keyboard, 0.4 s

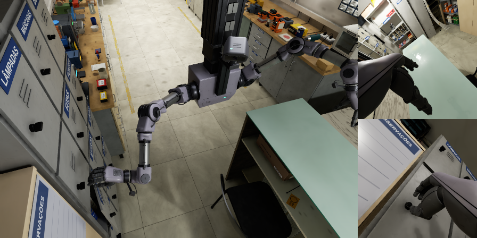R -399 936 452, -93 32 -19, -31 -95 -10, 26, tips 15 27 124, 22 67 126, 5 67 125, -13 67 122, -33 69 109. L 831 788 742, 0 100 0, -36 0 93, 96, tips 15 12 123, 26 -105 124, 5 -106 125, -16 -106 122, -40 -102 103. Base. Camera 2248, 0 74 68, 100 0 0

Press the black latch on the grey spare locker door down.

R> a33 f9 s8 q2 x4 thumb 0 5 -1 index 0 -5 -1 ring 1 -5 0 little 1 -5 0
